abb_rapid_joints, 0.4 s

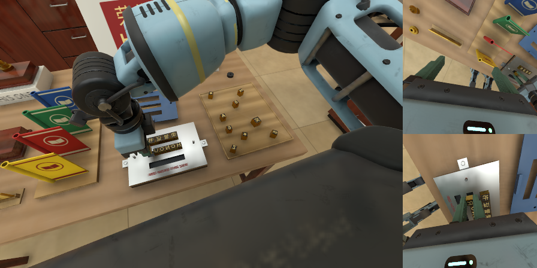R joints 134 5 -104 100 -79 76 6, 422 51 62, 0 0 -100, 100 -7 0, 15. L joints 152 65 -97 109 -71 105 -123, 450 350 233, 0 0 -100, 20 -98 0, 110. Torso joints 341. Base. Head -20 58. Camera 200 -24 426, 50 -18 -85, -35 -94 0
T_ROB_R: MoveAbsJ [134.5,4.6,-103.6,99.6,-79.4,75.6,6.4], vmax, fine, tool0;
T_ROB_R: g_MoveTo 15.3;
T_ROB_L: MoveAbsJ [151.9,64.7,-97.4,108.8,-71.3,104.8,-122.8], vmax, fine, tool0;
T_ROB_L: g_MoveTo 110.0;
Set_torso [340.7];
Set_base [0.0,0.0,0.0];
Set_head [-20.3,58.2];

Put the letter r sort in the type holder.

T_ROB_R: MoveAbsJ [133.6,4.3,-104.3,99.4,-80.4,74.8,6.5], vmax, fine, tool0;
T_ROB_R: g_MoveTo 10.5;
Set_head [-20.2,58.1];
